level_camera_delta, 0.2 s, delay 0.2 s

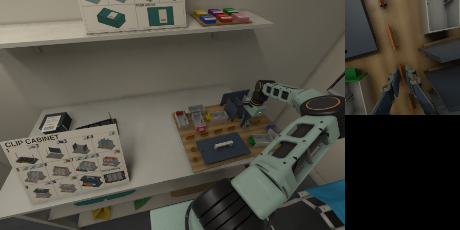R 439 708 577, -2 100 -1, -26 0 97, 16. Base. Head -12 47. Camera 740, 0 73 68, 100 0 0

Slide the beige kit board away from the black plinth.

R524499504501501497484 B500500500
